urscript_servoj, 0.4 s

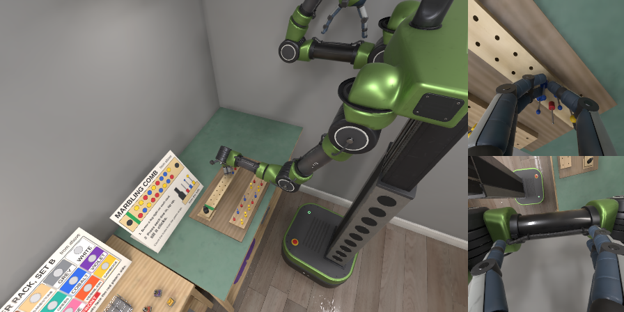R joints 0 78 130 0 112 0, 260 -219 1526, 0 0 -100, 100 0 0, 126, tips 0 -75 146, 12 74 147, -12 74 147. L joints 1 18 71 31 -62 126, 627 184 854, 0 1 -100, 72 -70 -1, 2, tips 0 11 145, 12 -8 146, -12 -9 146. Torso joints 726. Base. Camera 77 759 1898, 42 -50 -76, -83 -55 -9
servoj([-0.0064, 1.3693, 2.2669, -0.0037, 1.9497, 0.0043]) # right
rq_move(0) # right
set_thumb([0.000, -0.075, 0.146]) # right
set_index([0.012, 0.074, 0.147]) # right
set_middle([-0.012, 0.074, 0.147]) # right
servoj([0.0225, 0.3133, 1.2397, 0.5376, -1.0855, 2.2051]) # left
rq_move(251) # left
set_thumb([0.000, 0.011, 0.145]) # left
set_index([0.012, -0.008, 0.146]) # left
set_middle([-0.012, -0.009, 0.146]) # left
set_torso([0.726])
set_base([0.000, 0.000, 0.0000])

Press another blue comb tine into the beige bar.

servoj([-0.0066, 1.3687, 2.2661, -0.0038, 1.9509, 0.0044]) # right
servoj([0.0218, 0.3191, 1.2019, 0.5464, -1.0581, 2.1867]) # left
rq_move(255) # left
set_thumb([0.000, 0.007, 0.144]) # left
set_index([0.012, -0.005, 0.145]) # left
set_middle([-0.012, -0.007, 0.145]) # left
set_base([0.000, 0.000, 0.0002])
